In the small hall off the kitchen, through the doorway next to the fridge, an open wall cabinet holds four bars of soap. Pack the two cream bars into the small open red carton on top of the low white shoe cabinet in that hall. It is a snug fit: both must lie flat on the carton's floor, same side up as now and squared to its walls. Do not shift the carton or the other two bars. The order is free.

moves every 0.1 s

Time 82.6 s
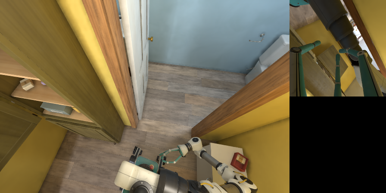C561 R534765262408508463510411456051t500427700i510505699m491506700e628703225

B477559544
B476559545
B476557543
B479553540
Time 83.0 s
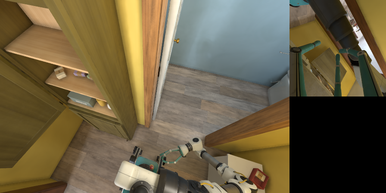C561 R536765261408508462510411456051t500427700i510505699m491506700e631703224

B482547535
B485539529
B489529521
B494518513
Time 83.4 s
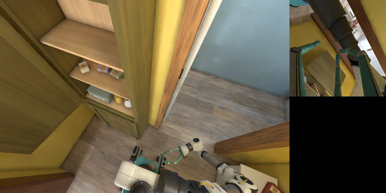C561 R539765260408508462510411456051t500427700i510505699m491506700e634703223

B498508505
B499507500
B499516497
B499530496
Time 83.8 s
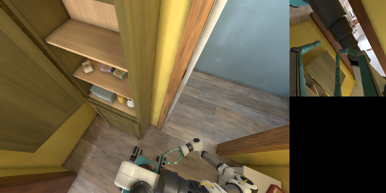C561 R536766261408507462511411456051t500427700i510505699m491506700e629703224

B499543495
B499552494
B499558493
B499562492
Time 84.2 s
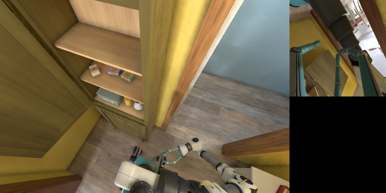C561 R534765262408508463510411456051t500427700i510505699m491506700e628703225

B499564492
B498564492
B498562492
B499559492
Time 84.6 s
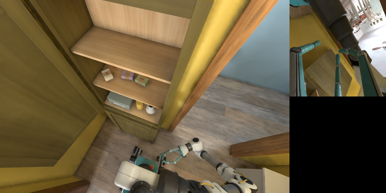C561 R536765261408508462510411456051t500427700i510505699m491506700e631703224

B499554493
B499546494
B499536496
B499525497
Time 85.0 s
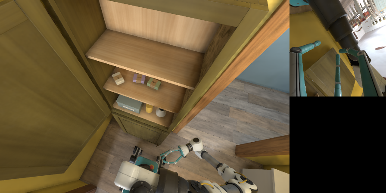C561 R538765260408508462510411456051t500427700i510505699m491506700e634703223

B499514498
B497506495
B489507484
B477514467
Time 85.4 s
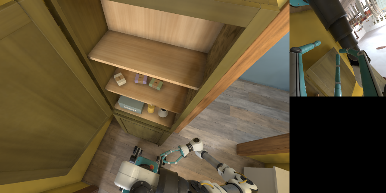C561 R537765260408507462511411457051t500427700i510505699m491506700e632703222

B465523452
B457529441
B454532435
B454531434
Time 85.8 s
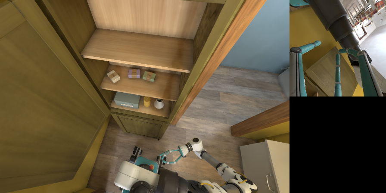C561 R535765261408508462510411456051t500427700i510505699m491506700e629703225

B457528438
B464522448
B474515463
B487507481
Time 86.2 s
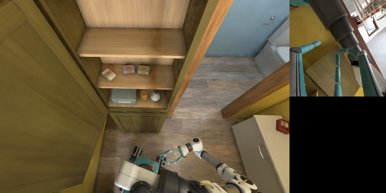C561 R537765261408508463510411456051t500427700i510505699m491506700e632703223

hold
hold
hold
hold
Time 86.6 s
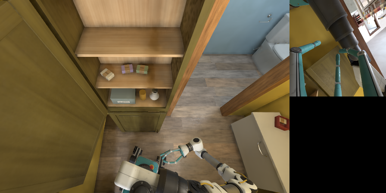C561 R537765261408507463511411456051t500427700i510505699m491506700e631703224

hold
hold
hold
hold
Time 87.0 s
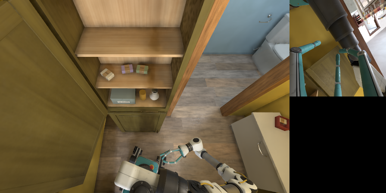C561 R536765261408507462510411456051t500427700i510505699m491506700e631703224

hold
R488487512494503499500
R476475524487506498500
R467464534482509497500
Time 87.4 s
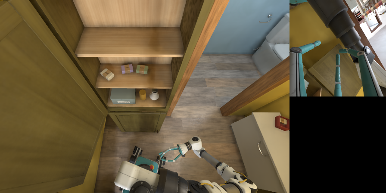C561 R532761265406506465508407463051t500427700i510505699m491506700e631703225

R464461537480510496500
R463459538479510496500
R463459538479510496500
R463458539479510497500
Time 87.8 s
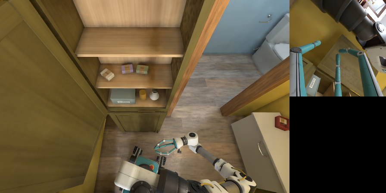C561 R521749278403504474500401484051t500427700i510505699m491506700e631703228

R463458539479511497500
R463458539479511497500
R463458538479511497500
R463458538479511496500
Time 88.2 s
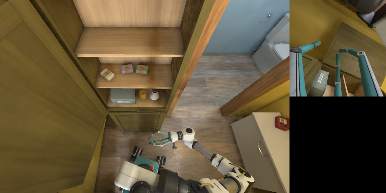C561 R509736291401503484496400507051t500427700i510505699m491506700e631703233

R464458538478510496500
R464457538479510497500e499492527
R464457538479511497500
R464457537479511497500
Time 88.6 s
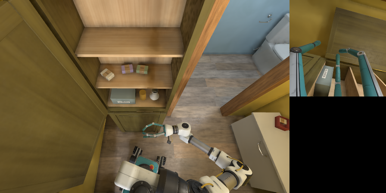C561 R498723304400504494494405531051t500427700i510505699m491506700e630701242

R465457536479511496500
R465457536479510496500
R465456536479511496500
R465456535479511496500
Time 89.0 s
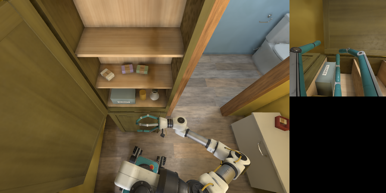C561 R487710316400509504495415552051t500427700i510505699m491506700e629696255

R465456534479511496500
R466456533479511496500
R466456532479511496500
R467456532479511496500
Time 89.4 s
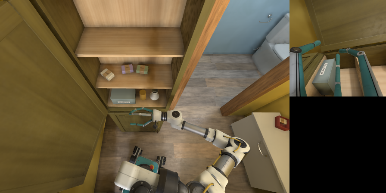C561 R477696327402515513499430571051t500427700i510505699m491506700e626684271

R467457530480512496500
R467457528480512495500
R468457526481513495500
R469458525481513495500
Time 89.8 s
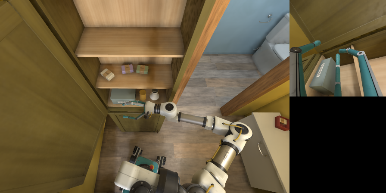C561 R467683337405523521505447584051t500427700i510505699m491506700e620663286

R471459523481514495500
R473460520482515495500
R475461517483516495500e471423512
R478463515484517495500e471430506
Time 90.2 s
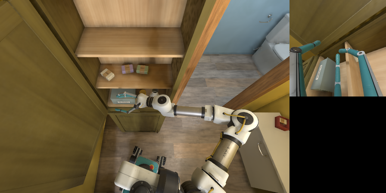C561 R460671344410533530517464592051t500427700i510505699m491506700e610637293

R481467515484517495500e471434501
R484471516485518495500e470439498
R486474517485519495500e469444496
R488477519486519495500e469449495
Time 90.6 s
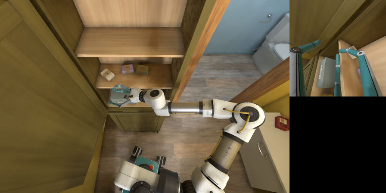C561 R455663350419543539533478592051t500427700i510505699m491506700e600617294

R490479520487520495500e468453494
R492481521487520495500e467458494
R492482522487520495500e466462494
R493483523488520496500e465467495
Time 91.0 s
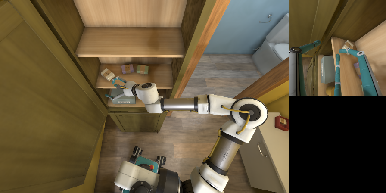C561 R454658357429552547549488586051t500427700i510505699m491506700e590603292

R493485522488519496500e465469494
R495489515492514497500e473476494
R496493508495508498500e484486496
hold
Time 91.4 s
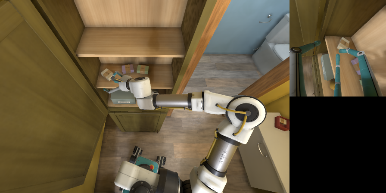C561 R454655363439560553562495578051t500427700i510505699m491506700e581595290

hold
hold
hold
R501504516
R504509534
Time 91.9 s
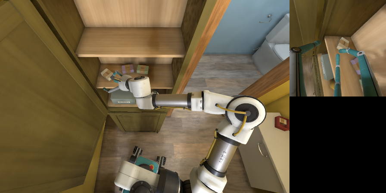C561 R454654363440560553563495578051t500427700i510505699m491506700e580594290

R506514549e491514515
R506515552e488513515
R504511538
hold
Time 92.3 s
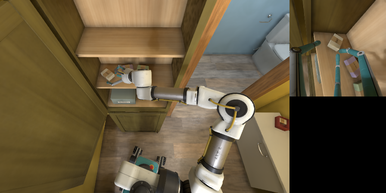C561 R456659379440560552563495578051t500427700i510505699m491506700e577598294

R500501508
hold
hold
hold
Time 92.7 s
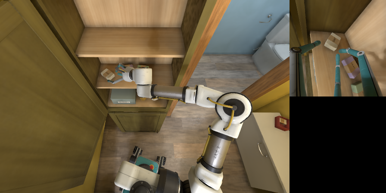C561 R456660381440560553563495578051t500427700i510505699m491506700e577599295

R492506505
R486513510
R481518514
R480518516500501499500
